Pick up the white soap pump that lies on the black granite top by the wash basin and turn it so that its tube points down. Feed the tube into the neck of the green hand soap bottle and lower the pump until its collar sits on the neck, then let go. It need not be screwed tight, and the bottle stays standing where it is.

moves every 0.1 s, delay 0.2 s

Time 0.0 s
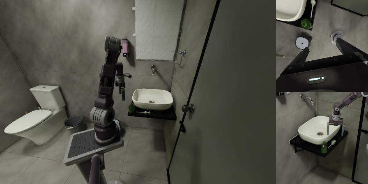C527 R470604426500600500536500407110e475502374

hold
R507507504501501500500
R517517510504503500500
R528528516506505500500
R535534521508506500500
R540538523508507500500
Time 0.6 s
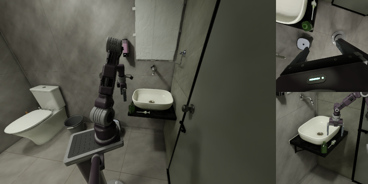C527 R476609429500600504533504406110e477504377

R542539524509507500500
R537534522508506499500
R531528518507505499500
R520519512505503499500
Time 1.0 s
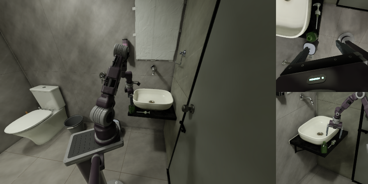C527 R492625439500599515524514404110e484512386

R512510507503502499500
R505504504
hold
R501501500501500500500
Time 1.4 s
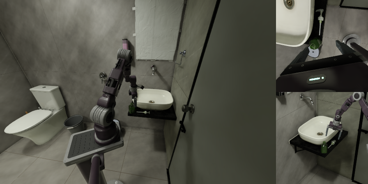C527 R496629442501598518522518404110e486515390

R500500500
hold
hold
hold
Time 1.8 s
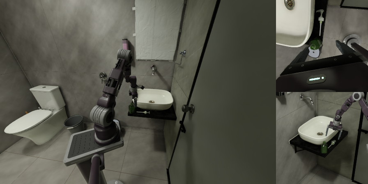C527 R496629442501598519522518404110e486515390

R507503496502502503460
R514506492504504507460
R522512488506506511460
R527516488508506513500
R531522490509507515460
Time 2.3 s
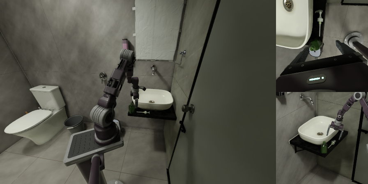C527 R501632439495597524516524404091e495517387

R532525495509507515473
R530530502509507514500
R528534509508506512500
R525538515506505509500
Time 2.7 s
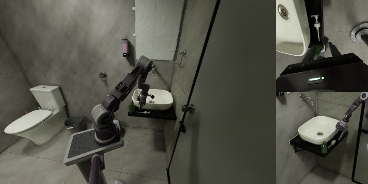C527 R513641437479591536501537407043e520529377

R521538519505504507500
R516533519504503505500
R511525516503502503500
R506515510501501501500
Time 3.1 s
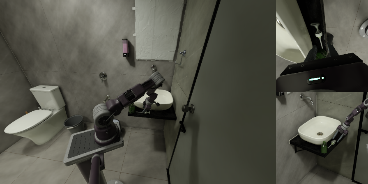C527 R521655444471585544491543410043e534550374

R502508506
hold
hold
hold
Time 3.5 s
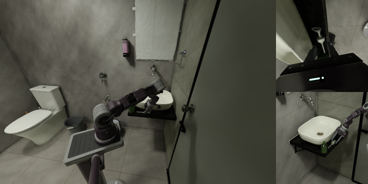C527 R523660446471585545490544411043e535556375

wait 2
R503506502e504510497
R506512505500501501500e505517499
R507517507
R504518509
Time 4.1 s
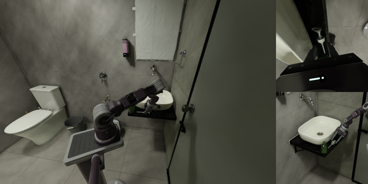C527 R523661447471585544490544411043e536559375

R502516507
R501511505
R501505502
R500502501
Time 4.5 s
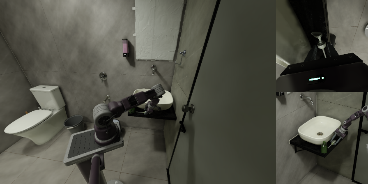C527 R525667450470584545489544411043e536566377

hold
R500501500500500499485
hold
hold
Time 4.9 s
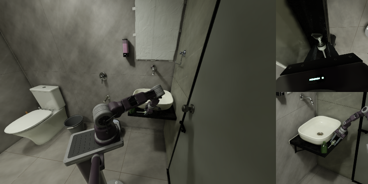C527 R525668450471585545489544411043e536566378

hold
R500501500
hold
R500501500500500500494
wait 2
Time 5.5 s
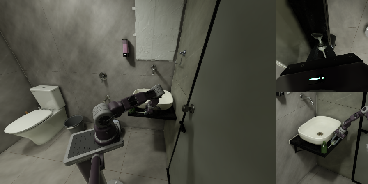C527 R525668450471585545489544411033e536566378

R499494494500499499500
R499486488501498497500
R497472479502497493500
R495462473502495489500
R491457476502493486500
R487458485502492484500
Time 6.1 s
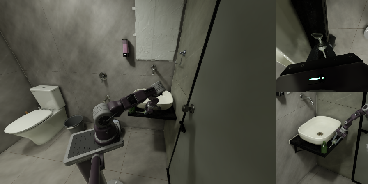C527 R524661445475585546495546412033e533551375

R485460494503492482500
R484463500503492481500
R483465504503491481500
R483467507503491482500
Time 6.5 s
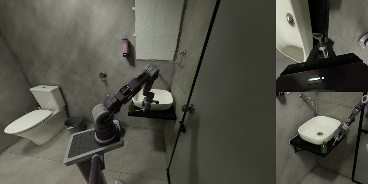C527 R520645439490587548514549414033e515528382

R483468508503492482500
R483469509503492482500
R483471510504492482500
R483473511504492481500
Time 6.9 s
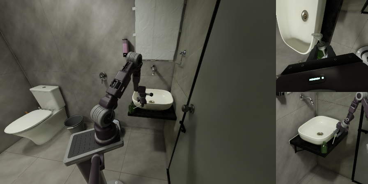C527 R513632442506586551536546419033e491516388

R483476512504492481500e446492506
R484478514504492481500e462494500
R484482514504492482500e482495497
R483485515503492482500e493497497
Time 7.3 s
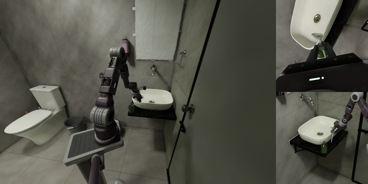C527 R507621446521579557555539426033e471512390

R484489515503492482500e497501501
R484492516503491482500e498505506
R485495517503491481500e499510511
R485497518503491481500e499514514
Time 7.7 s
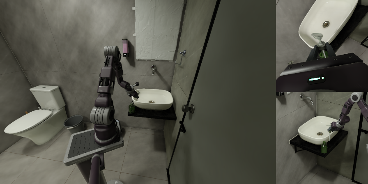C527 R500616452532570564571527435033e469512390

R485498519504492482500e500516517
R485499518504492483500e500518517
R487499516503493485500e500517515
R490499511502495489500e501513511
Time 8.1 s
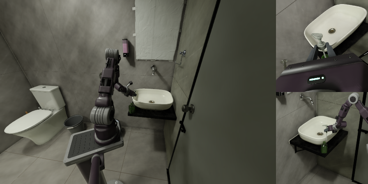C527 R494614460542556572583508445033e468518396

R494499507502497493500e503509507
R497500503501498497500e504505504
R499500502e503502501
hold
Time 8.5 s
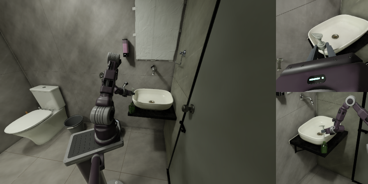C527 R491614463544550575586500449033e469521399

hold
hold
R499506499e506506505
R499514498e513514510
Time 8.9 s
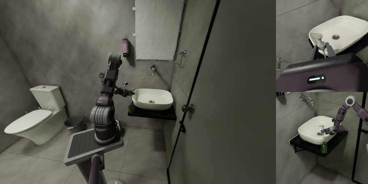C527 R491614463543550575587500450033e469521399

R499523497501500500500e519524515
R498529496e522531518
R497532495e524536519
R497533495e524538517
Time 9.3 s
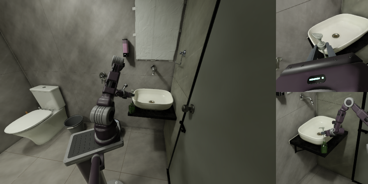C527 R490622462544549575586500450033e475529404

R498533495e516536515
R498532496e507533513
R498527496
R498521497
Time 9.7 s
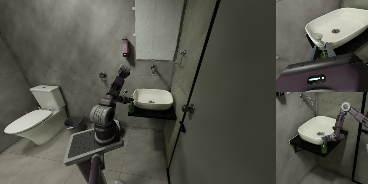C527 R489634460544549576586501450033e481544411

R499513498
R499507499
hold
hold
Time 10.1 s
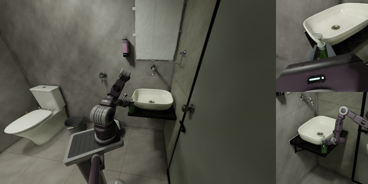C527 R489640459543549576587501450033e481550413

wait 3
R499501500
R499503499
R499504499
R499503499
R499502499
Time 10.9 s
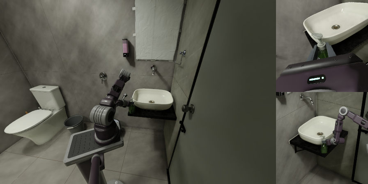C527 R488641459543549576587500450033e481551413

Re505503500
R500502499
R500502499501500500500e509509501
R500503500505500498500e504517504
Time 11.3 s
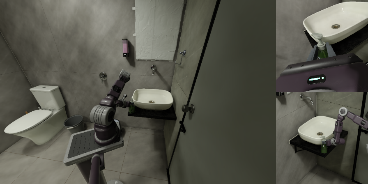C527 R488642459544549576586501450033e482552413

R500503500509500495500e496528507
R499503500511500494500
R499502500509500495500
R500503500505500497500
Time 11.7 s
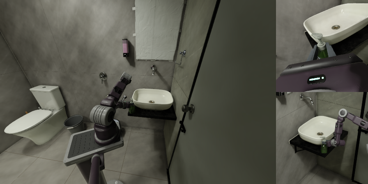C527 R488643459545541579587501450033e481561415

R500504500
R500505500
R500500500
hold
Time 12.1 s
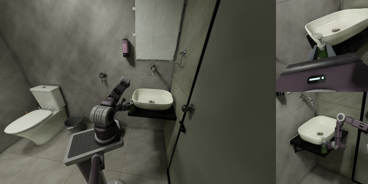C527 R488644459547534581587501450033e479565416

hold
hold
hold
hold
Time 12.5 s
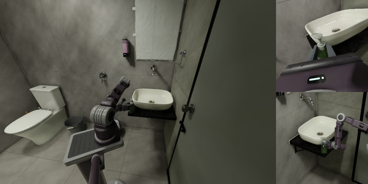C527 R488644459547535581587501450033e479565416

R500500500500500500523
hold
hold
hold
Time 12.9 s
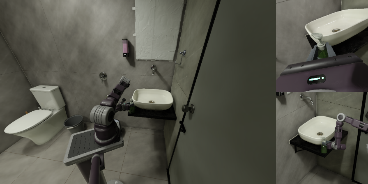C527 R488644459547534581587501450033e479565416

hold
R496495493e505500499
R490487483e506499499
R483478471e499494500
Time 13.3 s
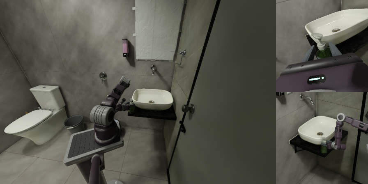C527 R488644459547535581587501450056e480565416

R479471464
R478470462
R481473466e472492503
R487481476e473493502
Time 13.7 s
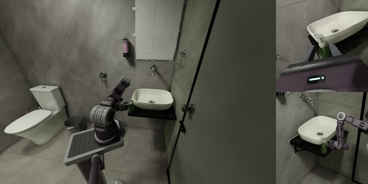C527 R481635447546535581587501450056e477561416

Re482496501
hold
hold
hold
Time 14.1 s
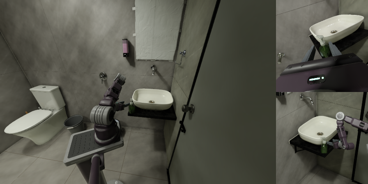C527 R477629439546535581587501450056e470559417

hold
hold
hold
hold
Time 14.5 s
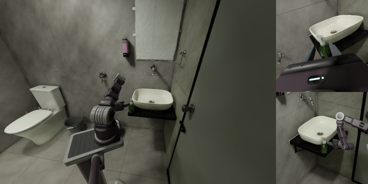C527 R477629439547534581587501450056e470559417

hold
hold
hold
hold
